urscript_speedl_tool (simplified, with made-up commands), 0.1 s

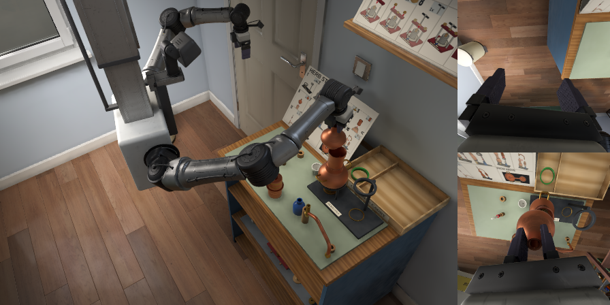R 301 893 937, 18 96 21, 74 1 -67, 25. L -12 925 1507, 0 100 0, 30 0 -95, 94. Base. Camera 2115, -6 73 68, 100 8 0

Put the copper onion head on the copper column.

right: speedl(in_tool([0.003, 0.060, 0.063, -0.06, -0.06, 0.04]), a=5)
right: rq_move(255)
left: speedl(in_tool([0.000, 0.000, 0.000, 0.00, 0.00, 0.00]), a=5)
left: rq_move(0)
set_base([0.000, 0.000, 0.00])
